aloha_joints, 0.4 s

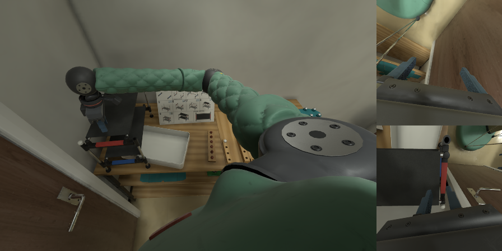R joints 66 33 -69 117 75 -99 7, 646 -13 1182, 2 11 -99, -95 31 1, 34. L joints -57 34 -15 121 -18 -34 38, 155 299 697, 49 -6 -87, 21 98 5, 110. Torso joints 900. Base. Head -38 50. Camera 117 -47 1655, 50 -40 -77, -62 -79 0
[-0.990, 0.588, -0.264, 2.118, -0.320, -0.593, 0.656, 1.00, 1.149, 0.569, -1.202, 2.049, 1.303, -1.730, 0.122, 0.31, 0.900, 0.000, 0.000, 0.000, -0.667, 0.870]

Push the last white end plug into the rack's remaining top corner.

[-0.987, 0.588, -0.265, 2.114, -0.320, -0.591, 0.656, 1.00, 1.062, 0.753, -1.192, 2.178, 1.264, -1.692, 0.272, 0.31, 0.901, 0.000, 0.000, 0.000, -0.664, 0.869]
